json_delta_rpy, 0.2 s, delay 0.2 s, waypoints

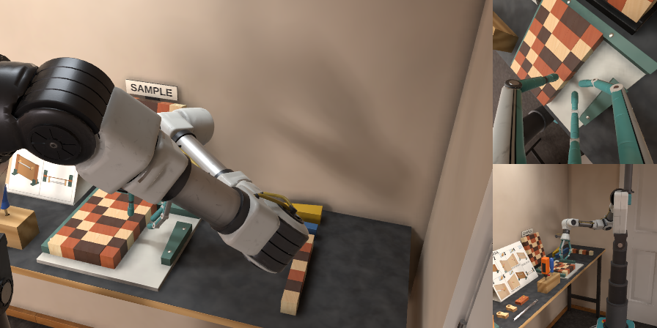R 454 -186 76, 3 39 -92, -7 -92 -40, 38, tips 0 -45 200, 14 8 200, -13 7 199. Base. Camera -566 -448 878, 85 2 -53, 4 -100 2

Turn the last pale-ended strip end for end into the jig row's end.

{"arm": {"position": {"x": -43.6, "y": -152.0, "z": 0.0}, "rotation": {"roll": -10.2, "pitch": 0.8, "yaw": 77.0}, "grip": 0.21, "thumb": {"thumb_x": 0.0, "thumb_y": -0.1, "thumb_z": 0.0}, "index": {"index_x": -0.2, "index_y": -0.7, "index_z": 0.0}, "middle": {"middle_x": 0.1, "middle_y": -0.1, "middle_z": 0.0}}, "base": {"forward": -0.2, "left": 0.2, "turn_left": 0.0}}
